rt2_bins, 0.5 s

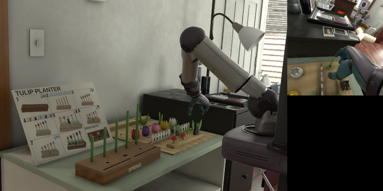R 487 -284 113, 31 -17 -93, -47 -88 0, 41, tips 15 8 125, 15 85 125, 6 43 74, -10 40 66, -22 39 60. Base. Camera -331 1245 495, 60 -78 -17, -79 -61 5

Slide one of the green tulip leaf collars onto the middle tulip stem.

0 128 123 119 128 128 126 145 128 128 128 128 128 128 128 128 128 128 128 128 128 128 128 128 128 128
